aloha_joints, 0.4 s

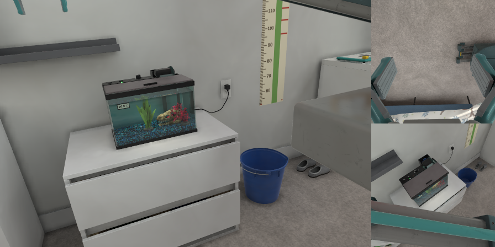R joints -46 109 246 217 -1 -108 46, 660 629 1122, 2 0 -100, 0 -100 0, 96. Torso joints 561. Camera -176 530 1061, 88 -30 -37, -35 -93 -8
[-0.804, 1.900, 0.246, 0.217, -0.012, -1.890, 0.800, 1.00, 0.561]

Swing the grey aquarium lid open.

[-0.752, 1.870, 0.211, 0.183, -0.148, -1.708, 0.720, 1.00, 0.561]
